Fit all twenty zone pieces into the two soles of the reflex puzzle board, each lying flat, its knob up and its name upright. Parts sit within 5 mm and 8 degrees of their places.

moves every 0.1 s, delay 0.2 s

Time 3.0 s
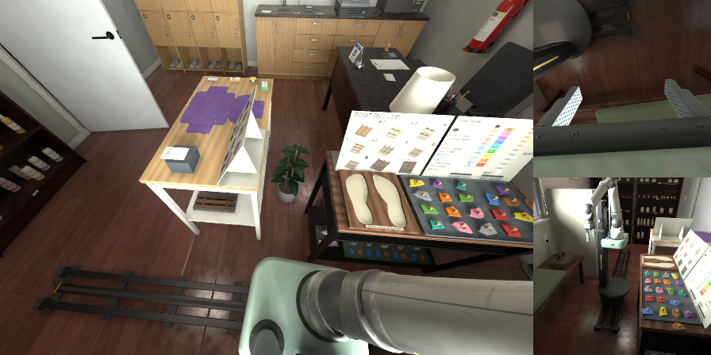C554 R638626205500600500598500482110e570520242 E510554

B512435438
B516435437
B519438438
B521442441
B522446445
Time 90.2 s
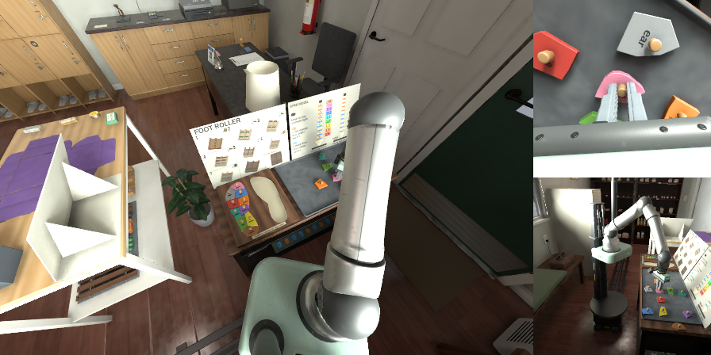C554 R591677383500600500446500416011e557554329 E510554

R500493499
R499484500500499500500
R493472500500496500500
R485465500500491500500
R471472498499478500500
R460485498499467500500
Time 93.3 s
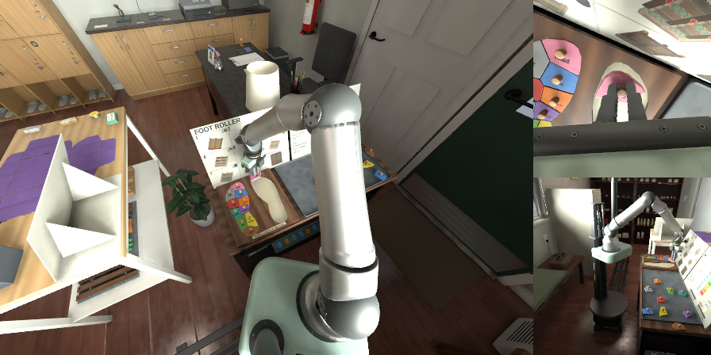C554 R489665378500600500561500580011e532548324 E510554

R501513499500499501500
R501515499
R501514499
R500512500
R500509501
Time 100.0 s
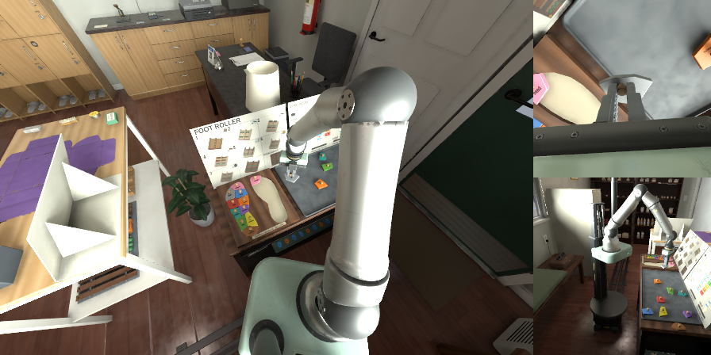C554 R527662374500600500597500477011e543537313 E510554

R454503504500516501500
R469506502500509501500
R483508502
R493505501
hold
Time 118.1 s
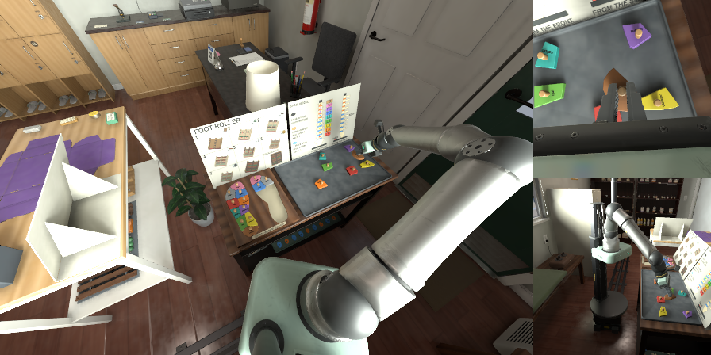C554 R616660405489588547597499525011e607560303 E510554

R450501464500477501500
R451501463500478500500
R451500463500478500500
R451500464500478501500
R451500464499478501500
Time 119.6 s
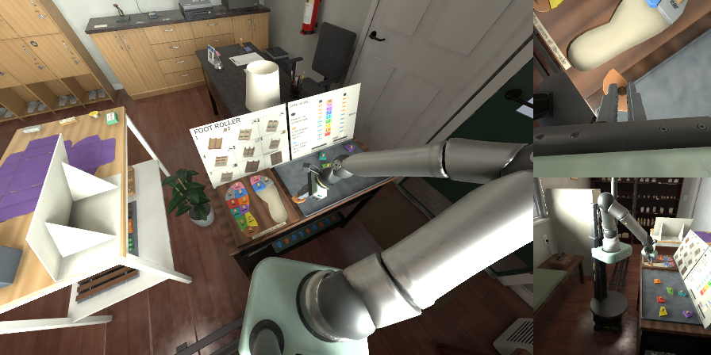C554 R534660344452588503506500600011e605548290 E510554

R475506481500496501500
R486507489
R494505495
hold
hold
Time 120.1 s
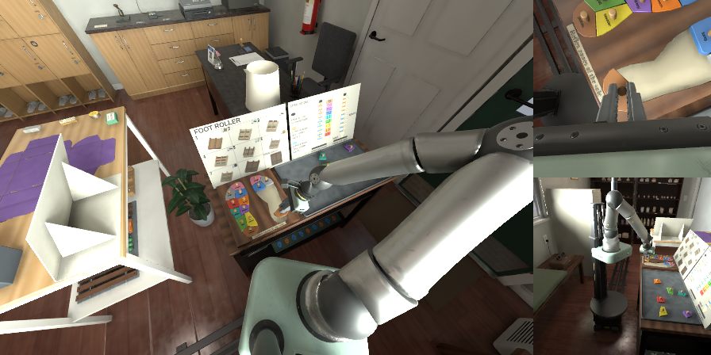C554 R516663331452588496492500600011e596546298 E510554

R500506501500500498500
R500512502500500496500
R500515502
R501514500501500498500
R501511500
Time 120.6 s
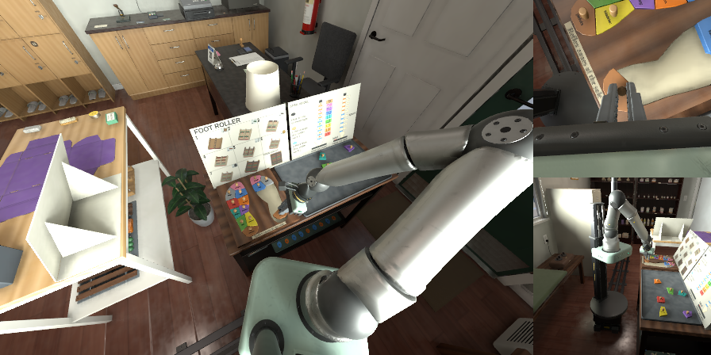C554 R516666331454589496492500600011e593545302 E510554

R500509499
R501508497
R501506495
R502504496
R501501499
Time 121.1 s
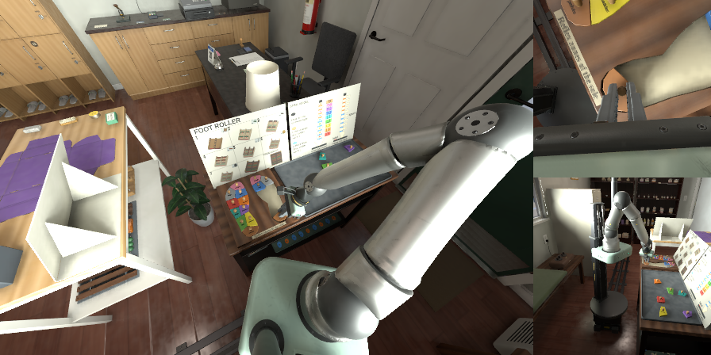C554 R516672330456590497492499600011e589547307 E510554

hold
hold
R500501500500500500514
hold
hold
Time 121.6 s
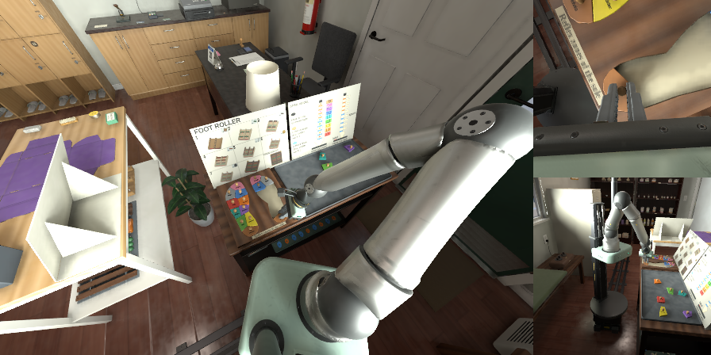C554 R517673329456590497492499600011e589547307 E510554

hold
R500496500
R500489500
R506482504
R518477511500501499500
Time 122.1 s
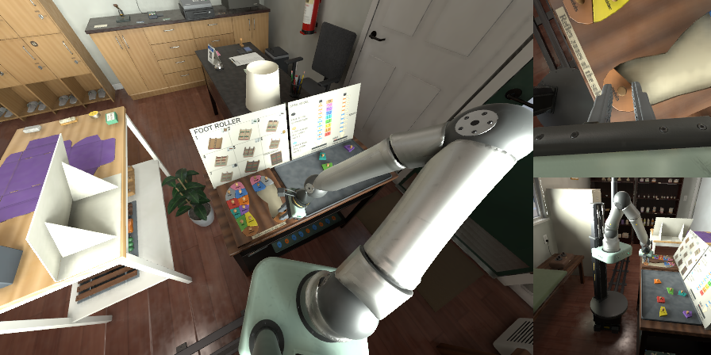C554 R517672329456590497492499600025e589546306 E510554

R531479520500502498500
R542488527500502496500
R549496531500503495500
R551500532500504494500
R551501532500503493500
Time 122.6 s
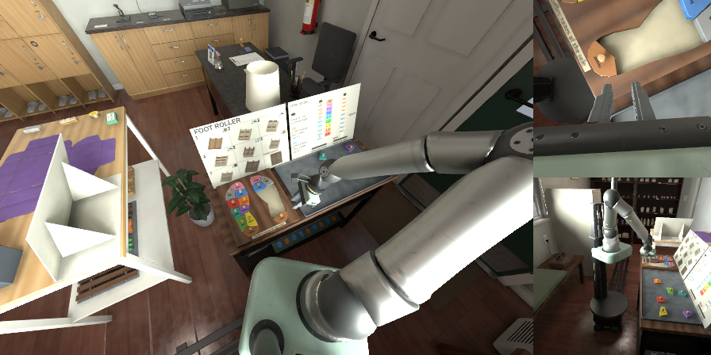C554 R532663339460592498494499600025e598544294 E510554

R550501533500503493500
R551500533500504493500
R551500532500504493500
R550500532500503493500e508512506
R550501532500503494500e509514508
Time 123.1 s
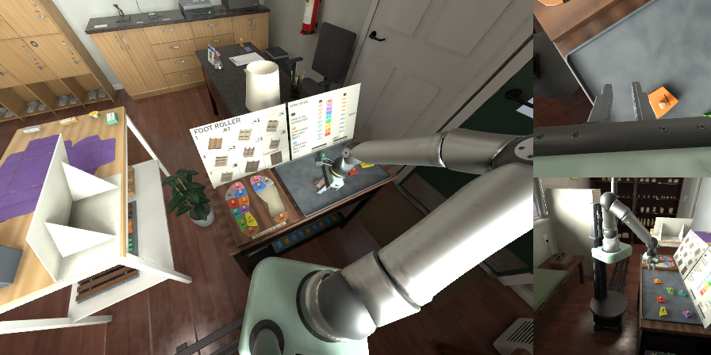C554 R561663357471596500501500600025e603548292 E510554

R551501532500504494500e506513511
R550500533500504493500e504514513
R550500533500504493500
R550501532500504493500
R550501532500503493500
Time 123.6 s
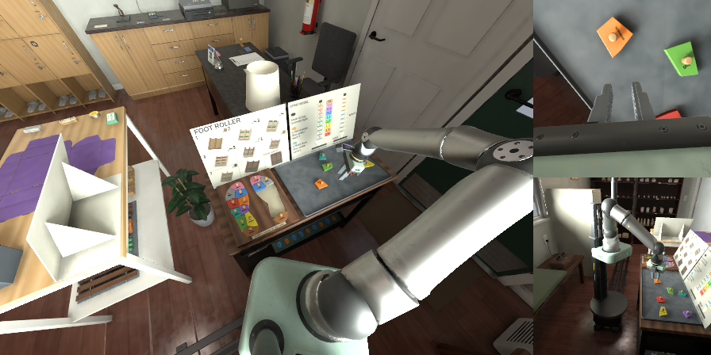C554 R589663375483598501508500600025e607555297 E510554

R550500533500503493500
R550501533500504493500
R550501533499504493500
R547504531499503494500
R541510528
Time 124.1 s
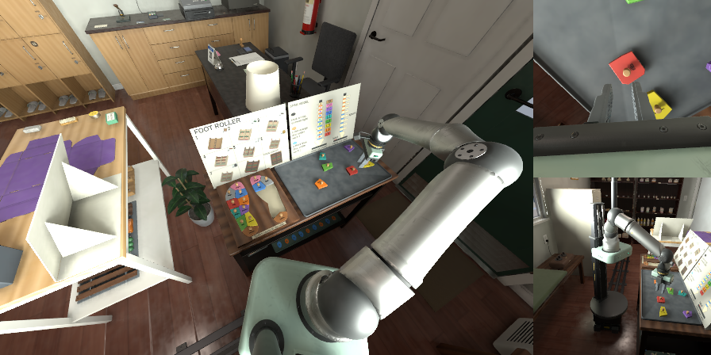C554 R618663392495600500515500599025e608567308 E510554

R530514520500501498500
R516515511
R505511505
R501506502501500499500
hold
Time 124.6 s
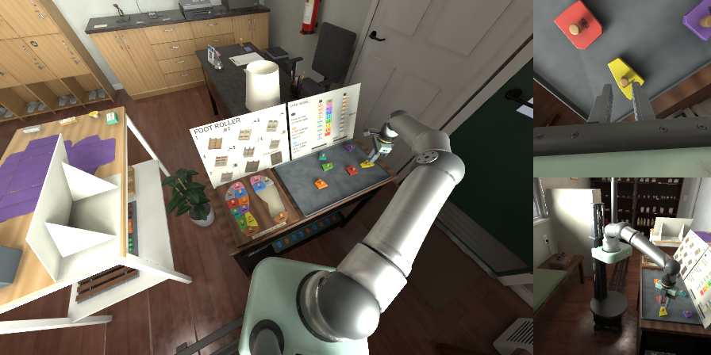C554 R634669402499600499518501598025e607585320 E510554

hold
hold
R500507501
R500513501
R500515501
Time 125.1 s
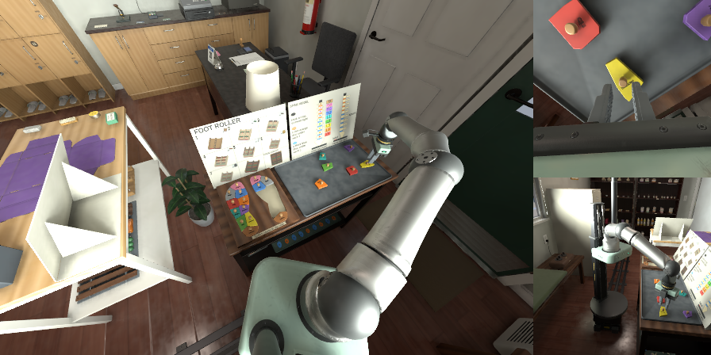C554 R634670403500600500518500598025e607586320 E510554

R500513500
R500509500
R499505500500500500475
hold
R500501500
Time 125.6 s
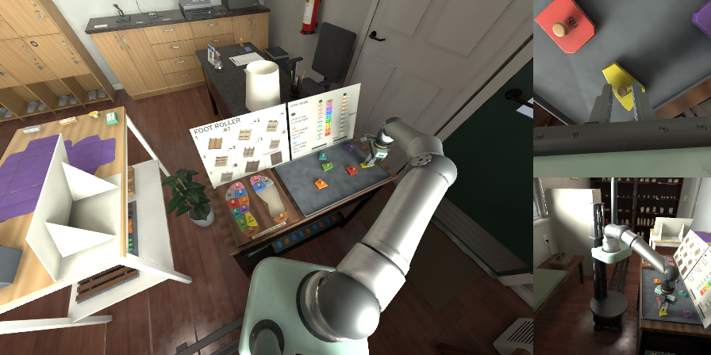C554 R634676403500600500518500598025e607590321 E510554

hold
R500500500
R500493500
R499484500
R493471497500501500500e502481491
R484465492500503500500e501468486
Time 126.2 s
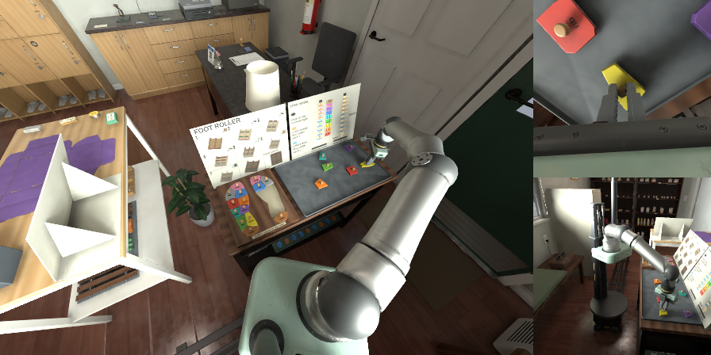C554 R634674403500600500518500598011e607589321 E510554

R469472483500508500500
R453485475500514500500
R446494471500519501500
R445498471499521501500
R446500471499522501500
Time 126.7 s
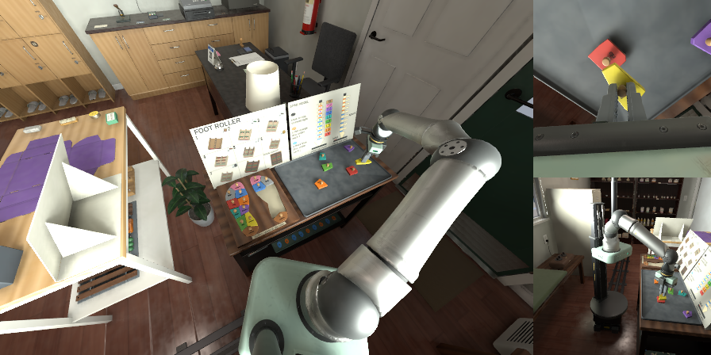C554 R618662395501600501534499594011e606570313 E510554

R445500471500522500500
R445500471500521500500e475471492
R445500472499521501500e474474494
R445500472499521501500e470475496
R445500472499522501500
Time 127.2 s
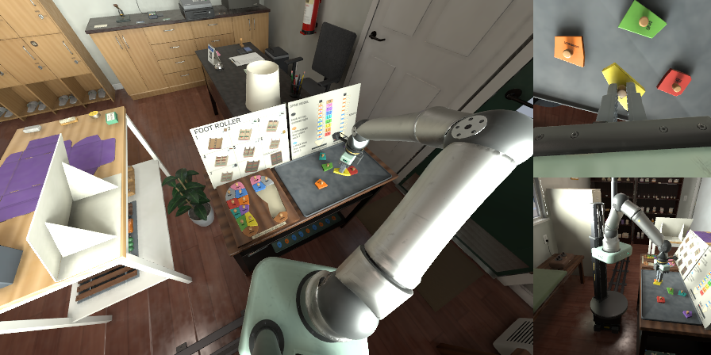C554 R587662379501600501569499573011e593549307 E510554

R446500471500522501500
R446500471500521500500
R445500471499521500500
R445500472499522500500
R446499472500522500500
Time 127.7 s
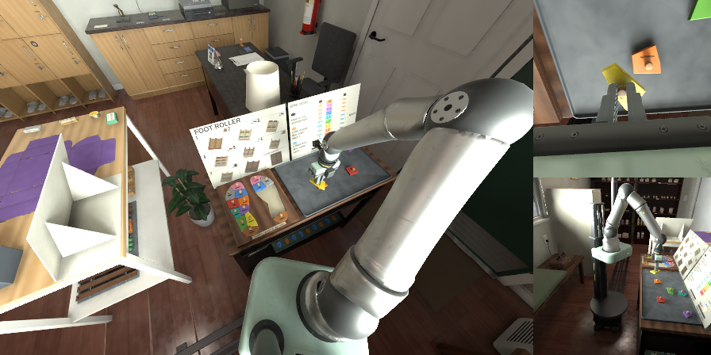C554 R557662363500600500592499539011e574536305 E510554

R446499471500521501500
R446500471500521501500
R446501472500520500500
R450502474499515500500
R458503478499509501500
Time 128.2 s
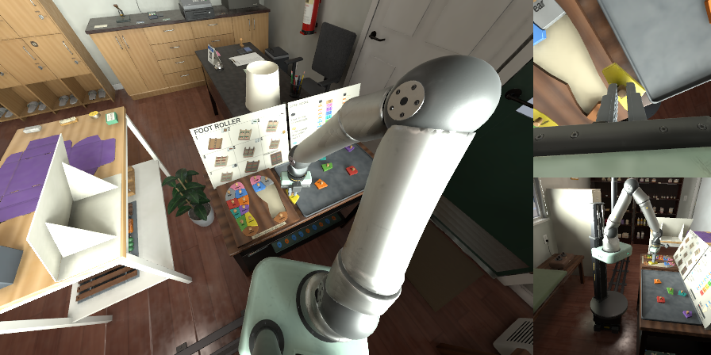C554 R526662347500600500600500498011e553529301 E510554

R471506485500505501500
R483508491e492504505
R493505496
hold
R500500500
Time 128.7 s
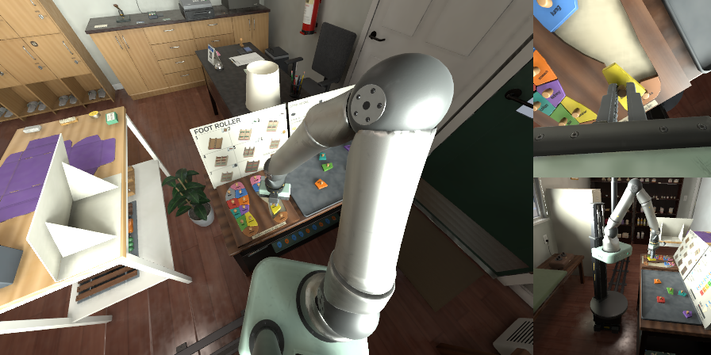C554 R509664338500600500599500485011e540529301 E510554

hold
R500501500
R500506501
R500512502500500499500
R500514501
R500513500
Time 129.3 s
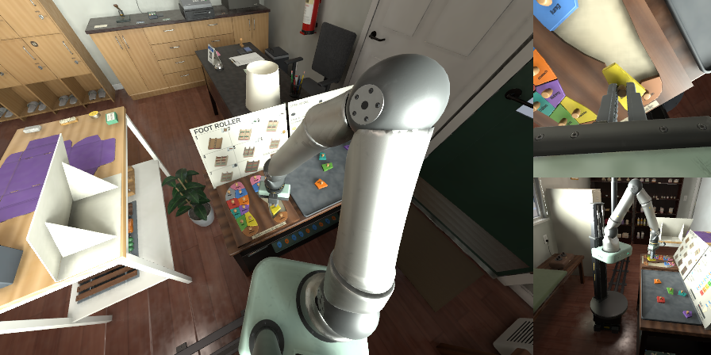C554 R509666338500600500599500485011e540529303 E510554

R500511500501500500500
R500509500
R500508498
R500507497
R499504497
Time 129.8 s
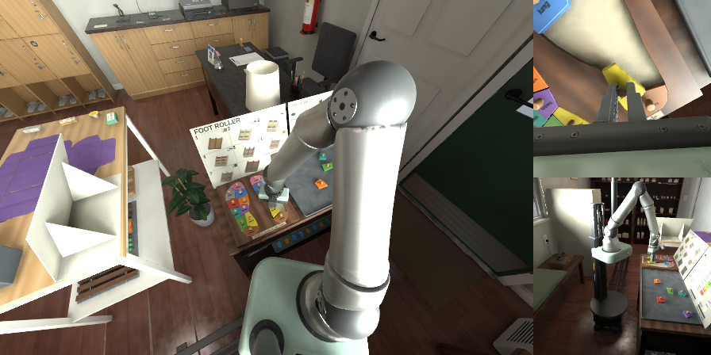C554 R509672339501600501599499485011e536533308 E510554

hold
hold
hold
R500501500500500500514
hold
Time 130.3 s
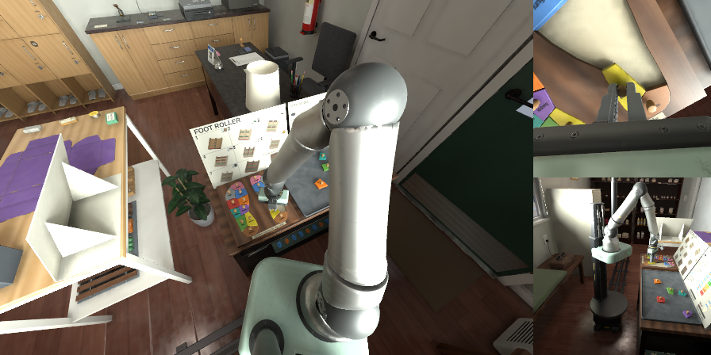C554 R509674338501600501599499486011e535534309 E510554

hold
hold
R500496500
R500489500
R505481504500499500500
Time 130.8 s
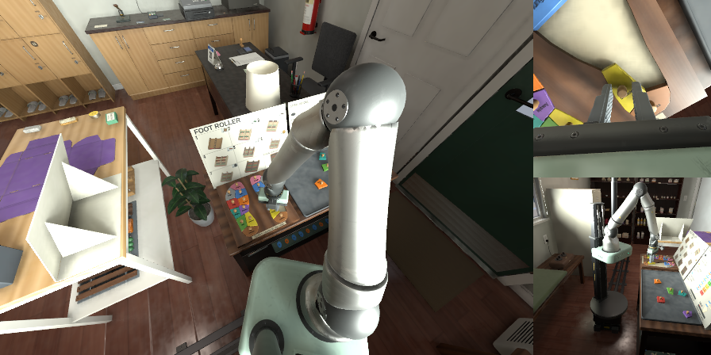C554 R509674338501600501599499486025e535534309 E510554

R514475512500498500500
R525478522500496500500
R536487532499492500500
R543495538499490500500
R545498539500489500500
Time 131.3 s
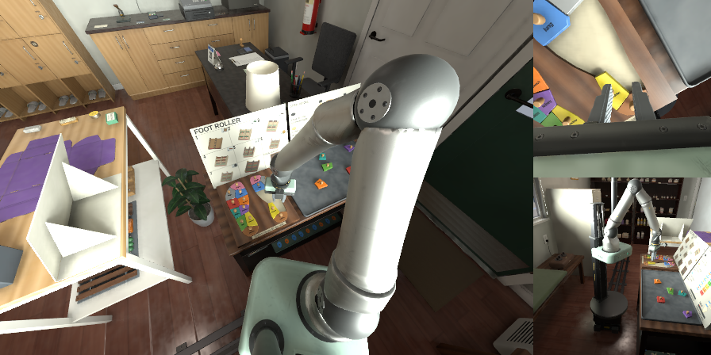C554 R517664345501600501600499491025e543529303 E510554

R544499538500489500500
R545500539500490500500
R545501539500490500500e533517513
R544501538500489500500e532519513
R544500539501489500500e529520512
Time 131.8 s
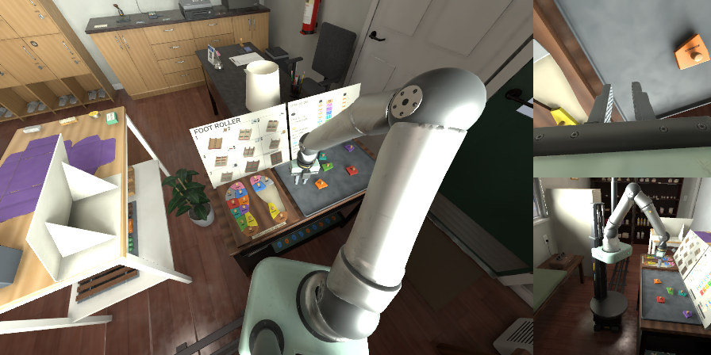C554 R542663366500600500599500511025e561535309 E510554

R544500539501489500500e527521512
R544501538500490500500e526524513
R545502538500490499500e524527514
R542504536500491499500
R536509532500493500500
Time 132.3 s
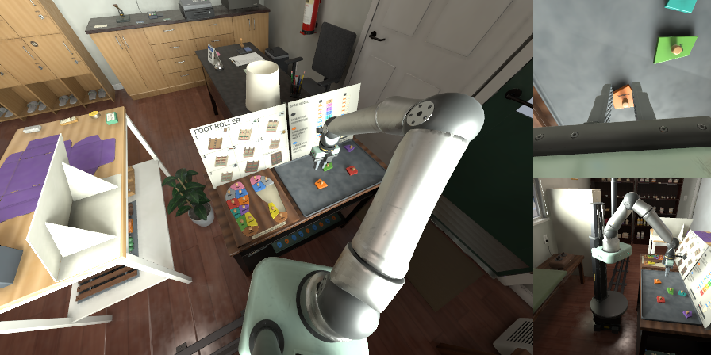C554 R567663387499600500595501532025e577547316 E510554

R526513523501496500500
R514515512
R504511505
hold
R500501500
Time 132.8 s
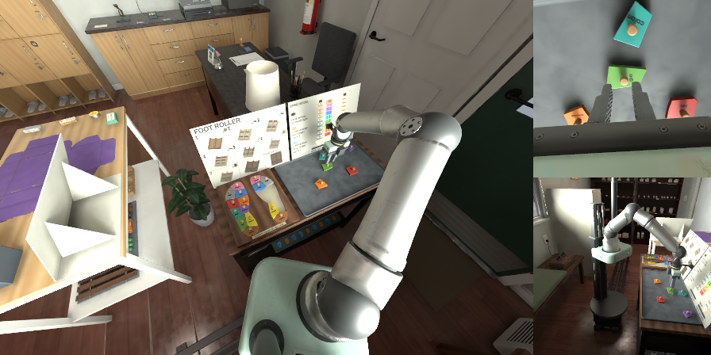C554 R582669400500600500592501540025e586561323 E510554

hold
hold
R501506499
R502513499
R502515499
R501512500
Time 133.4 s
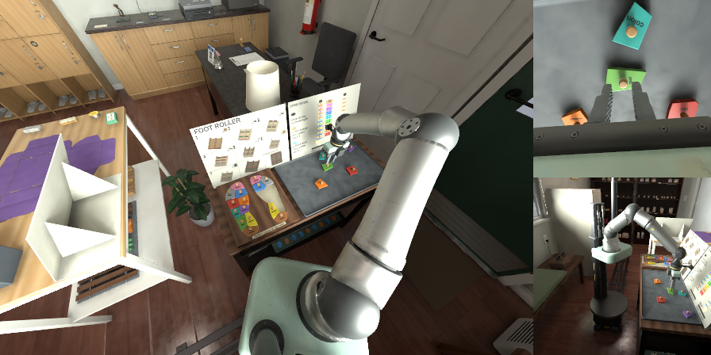C554 R582670400500600500592500540025e586562324 E510554

R500509500
R500506500500500500475
hold
hold
hold
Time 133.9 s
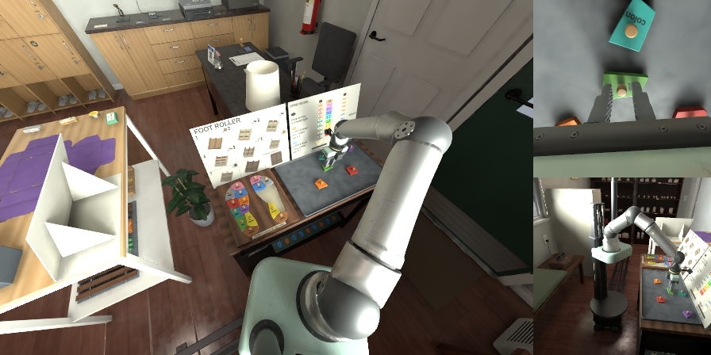C554 R582677400500600500592500540014e586566326 E510554

R500499500
R500492500
R499483499
R494472494500502500500
R486465488500507500500
R472472476500517500500
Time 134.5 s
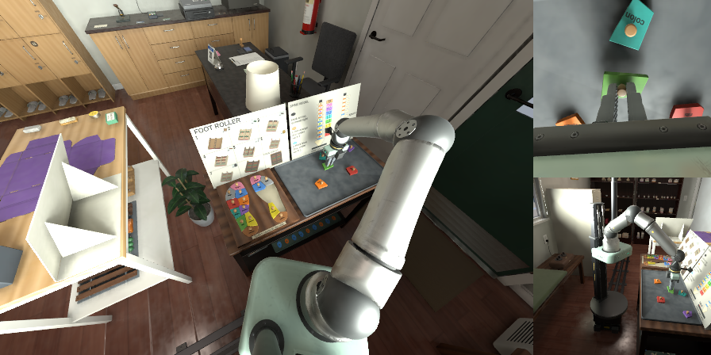C554 R582673399500600500592500540011e586563324 E510554

R459486465499527500500e476465483
R454495460499531500500
R454498459499532500500
R453499459500532501500
R453500459500533501500
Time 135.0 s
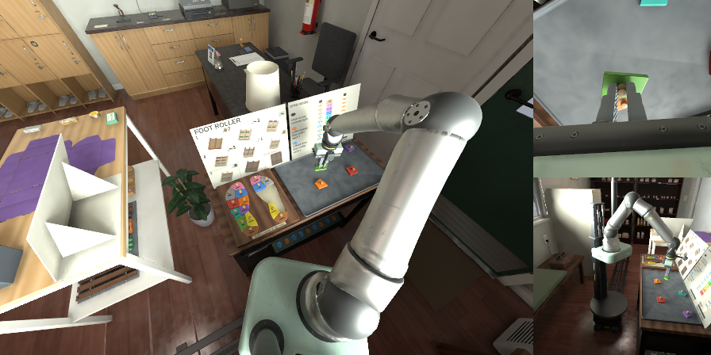C554 R565662385500600500600500503011e575546316 E510554

R454500459499533500500
R453500459499532500500
R453500459500532500500
R455500460500532500500
R458501463499527501500
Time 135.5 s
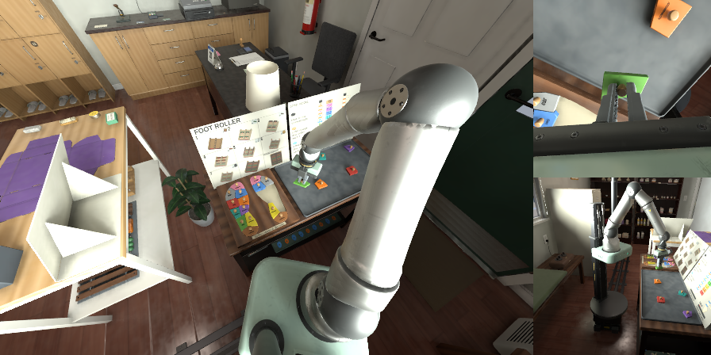C554 R539662362500600500583500444011e554533307 E510554

R463503468499520501500
R475506478500511500500
R486508487
R494506495
hold
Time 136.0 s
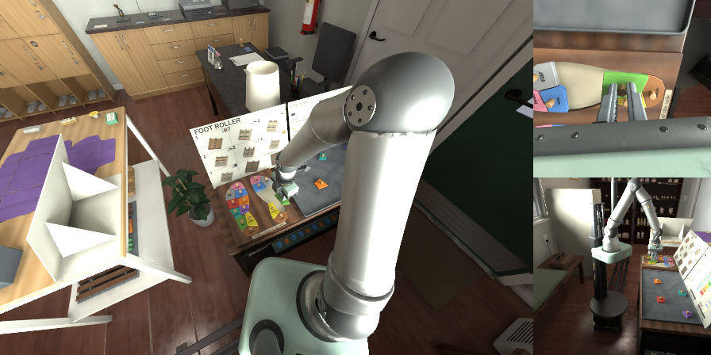C554 R518663344500600500552500414011e538528300 E510554

R500500500
hold
R500501500
R500506500499501501500
R500512500
R500514500499501501500
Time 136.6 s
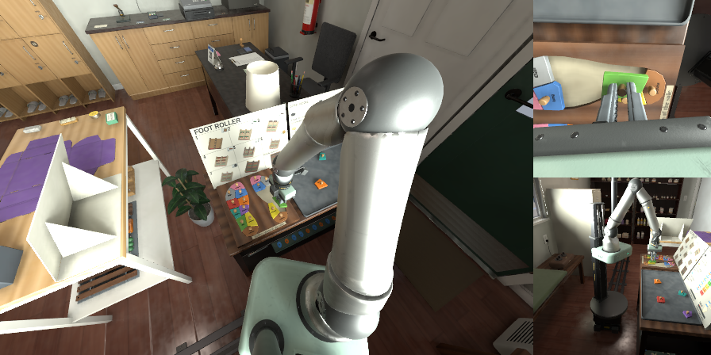C554 R517665343500600500552500414011e537528301 E510554

R499513500
R500512500
R500510499
R502508497
R503506496
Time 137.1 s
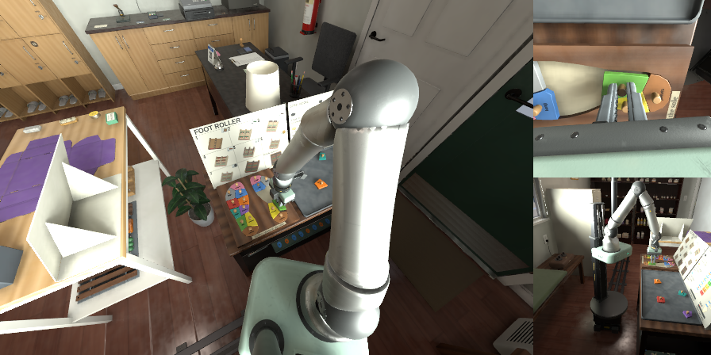C554 R516672343499600499550499414011e536532307 E510554

R502503497
hold
hold
R500501500
R500501500500500500514
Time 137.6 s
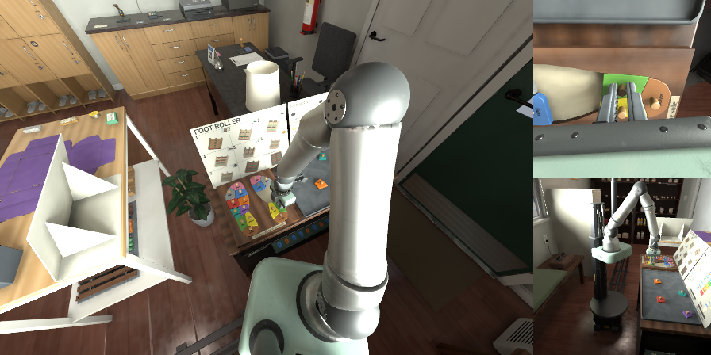C554 R517674341498600499550500414011e536533308 E510554

hold
hold
hold
R500498500
R500492500e507496495
R502485501e510492489
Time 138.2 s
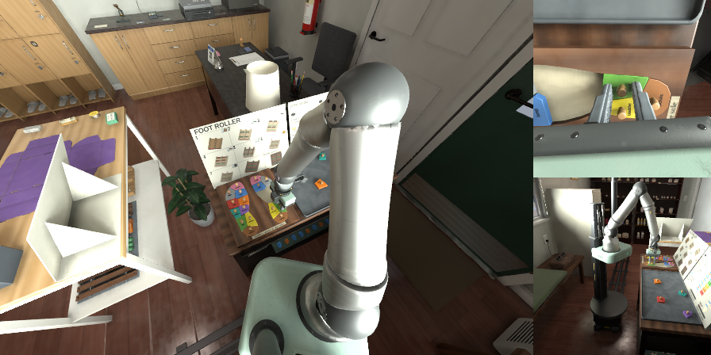C554 R517675341498600499550500413025e536534309 E510554

R511478509
R520475518501500499500
R532481529502500497500
R541491537502499495500
R545498540503499494500
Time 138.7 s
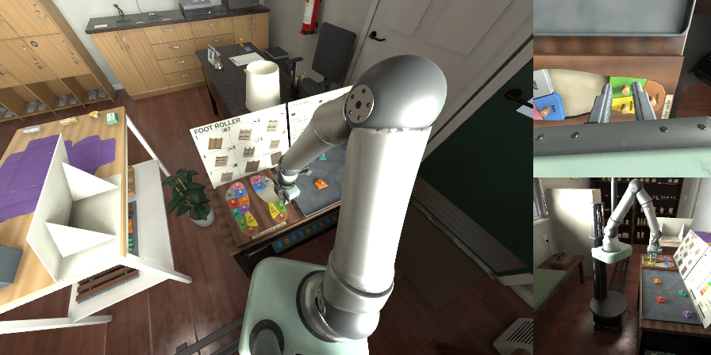C554 R522665345499600500550500413025e541529302 E510554

R546500540504499494500
R545500540504499493500
R545500540504499493500
R545500540504499494500
R546500540505498494500
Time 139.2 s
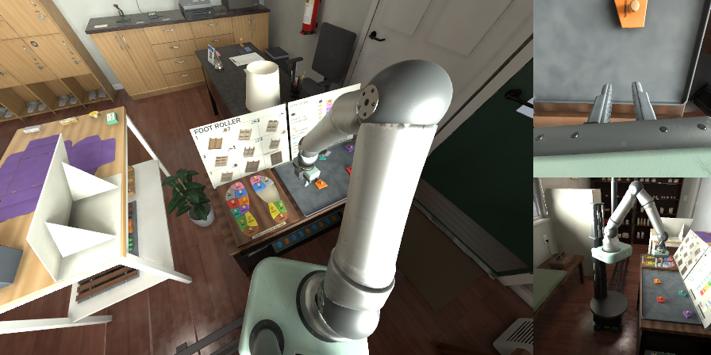C554 R546663367510599505552500414025e547533308 E510554

R545500541505498493500e513515517
R545500540504499493500
R545500540504499494500
R545500541505499494500
R545500541505499494500
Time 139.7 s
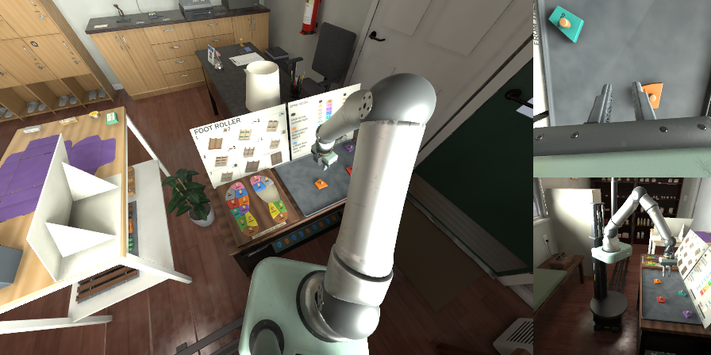C554 R572663389521597513554499416025e554542318 E510554

R545500540505499494500
R545500540505499494500
R544500541505498494500
R544501541504498494500
R544502540504499494500
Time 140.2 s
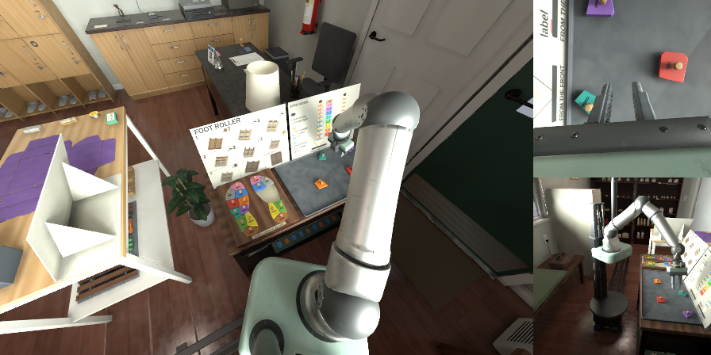C554 R597663411531593521555500417025e562554328 E510554

R540505537504499495500
R533508531503499497500
R521512520
R509513510
R502508504
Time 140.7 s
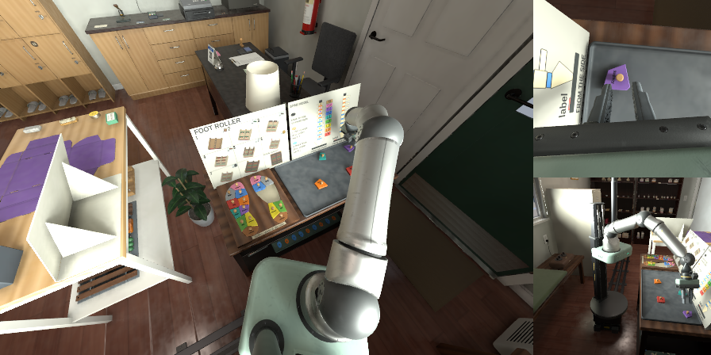C554 R620665431539588527557500418025e572575337 E510554

hold
hold
hold
hold
hold
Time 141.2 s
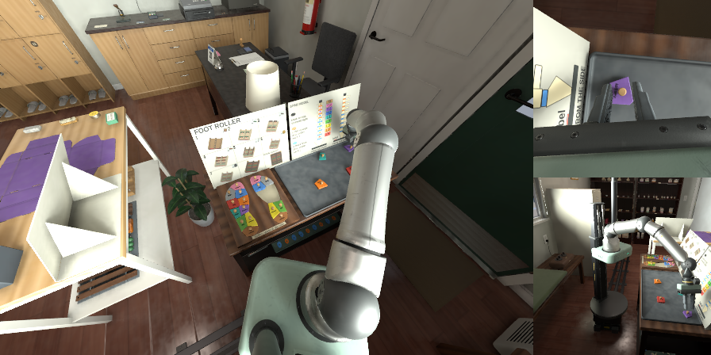C554 R623668433539588527557500418025e574580339 E510554

R499507501
R498514501
R499516500
R500512499
R500509500
R499506500500500500475
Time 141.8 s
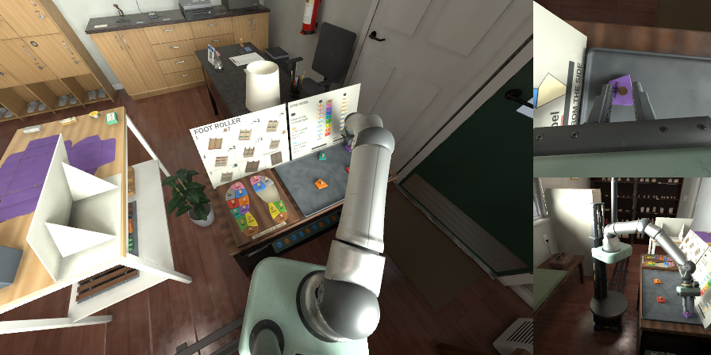C554 R622674433539588527557500418025e573583340 E510554

hold
R500500500
hold
R500499500
R500493500
R499484499
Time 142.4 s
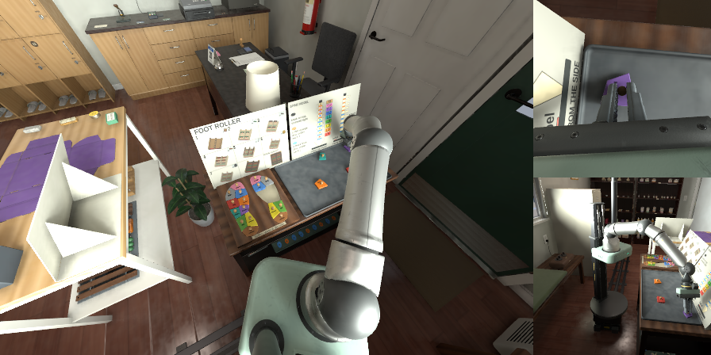C554 R622676433539588527557500418011e573584340 E510554

R494472496500498500500e501476491
R487465491500494500500
R473472481500484500500
R459485472500473500500
R453493468500465500500
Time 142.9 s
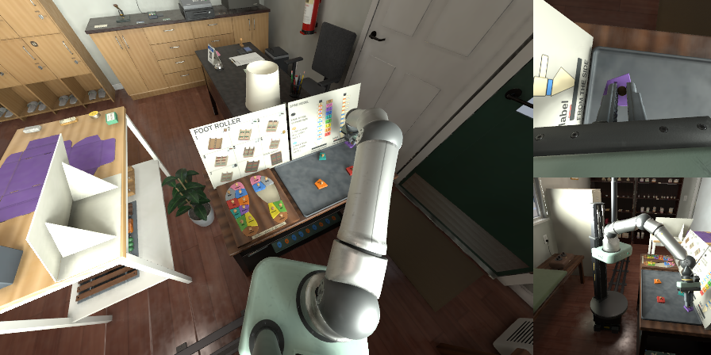C554 R619665432538588529561500421011e573574336 E510554

R452498468499461500500
R453501468499460501500
R453501468499459501500
R453501468500459501500
R452500468500459501500e551508468
